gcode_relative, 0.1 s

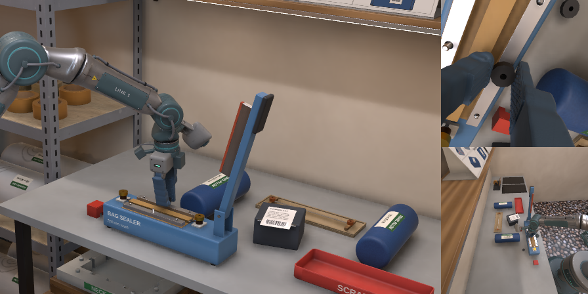R 448 -433 98, 11 0 -99, 99 -4 11, 23. Base. Camera -1103 -1044 854, 90 27 -34, 31 -95 4

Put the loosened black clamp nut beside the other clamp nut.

G91 G1 X-0.8 Y3.1 Z0.0 A-0.2 B0.0 C12.6 S0.3
